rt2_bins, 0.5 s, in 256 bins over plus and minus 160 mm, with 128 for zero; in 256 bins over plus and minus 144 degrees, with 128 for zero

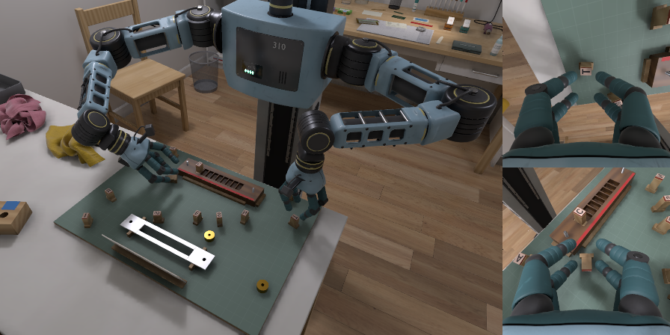R 416 -134 52, -44 60 -67, 81 58 -1, 26, tips 19 -21 131, 19 21 131, -19 22 131, -19 -22 131. L 377 230 62, 0 0 -100, -21 -98 0, 24, tips 19 20 131, 19 -20 131, -19 -20 131, -19 20 131. Base. Camera 915 352 659, -67 -32 -66, -46 89 4

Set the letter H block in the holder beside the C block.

0 128 128 120 128 128 128 226 128 134 127 128 121 127 128 120 127 128 136 127 128 128 128 128 128 128 200 128 128 128 128 128 128 128 128 128 128 128 128 128 128 128
